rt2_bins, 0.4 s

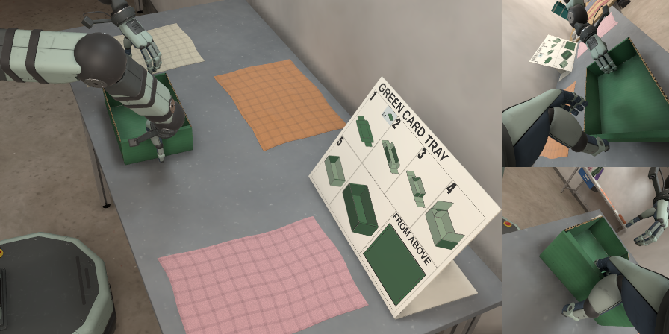R 451 -118 29, 0 4 -100, -7 100 4, 64, tips 13 2 105, 18 79 106, 3 78 105, -11 77 102. L 464 111 130, 1 -2 -100, -57 82 -2, 66, tips 13 0 104, 18 -78 105, 4 -79 105, -10 -79 102. Base. Camera 307 -1219 982, 25 69 -68, 95 -32 2

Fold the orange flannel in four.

0 128 128 131 128 128 128 47 128 128 128 128 128 128 128 128 128 128 128 128 128 128 128 129 128 129 48 128 128 128 128 128 128 128 128 128 128 128 128 128 128 128
